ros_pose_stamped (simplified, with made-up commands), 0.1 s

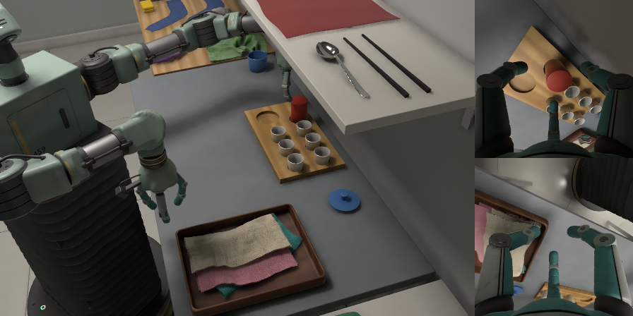R 461 60 114, 0 0 -100, -76 65 0, 50, tips 0 -33 147, 29 16 146, -29 17 146. L 424 669 123, 13 8 -99, 77 62 15, 93, tips 0 54 147, 47 -27 147, -47 -27 146. Base. Camera 1114 -369 899, -52 55 -65, 76 64 -6
right_pose: {position: {x: 0.4610, y: 0.0599, z: 0.1138}, orientation: {x: 0.421, y: -0.907, z: -0.001, w: 0.001}}
right_gripper: {position: 0.0504}
right_thumb: {thumb_x: 0.0000, thumb_y: -0.0332, thumb_z: 0.1467}
right_index: {index_x: 0.0286, index_y: 0.0164, index_z: 0.1463}
right_middle: {middle_x: -0.0291, middle_y: 0.0165, middle_z: 0.1462}
left_pose: {position: {x: 0.4245, y: 0.6695, z: 0.1229}, orientation: {x: 0.434, y: 0.898, z: 0.066, w: 0.041}}
left_gripper: {position: 0.0926}
left_thumb: {thumb_x: 0.0000, thumb_y: 0.0543, thumb_z: 0.1467}
left_index: {index_x: 0.0469, index_y: -0.0270, index_z: 0.1466}
left_middle: {middle_x: -0.0471, middle_y: -0.0272, middle_z: 0.1465}
base: {forward: 0.0000, left: 0.0000, turn_left: 0.000}

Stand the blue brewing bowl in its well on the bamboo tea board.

right_pose: {position: {x: 0.4606, y: 0.0601, z: 0.1140}, orientation: {x: 0.421, y: -0.907, z: -0.001, w: 0.001}}
right_gripper: {position: 0.0507}
right_thumb: {thumb_x: 0.0000, thumb_y: -0.0333, thumb_z: 0.1462}
right_index: {index_x: 0.0283, index_y: 0.0164, index_z: 0.1463}
right_middle: {middle_x: -0.0290, middle_y: 0.0165, middle_z: 0.1462}
left_pose: {position: {x: 0.3750, y: 0.6966, z: 0.1230}, orientation: {x: 0.366, y: 0.927, z: 0.068, w: 0.036}}
left_gripper: {position: 0.0932}
left_thumb: {thumb_x: 0.0000, thumb_y: 0.0546, thumb_z: 0.1467}
left_index: {index_x: 0.0473, index_y: -0.0271, index_z: 0.1466}
left_middle: {middle_x: -0.0471, middle_y: -0.0268, middle_z: 0.1463}
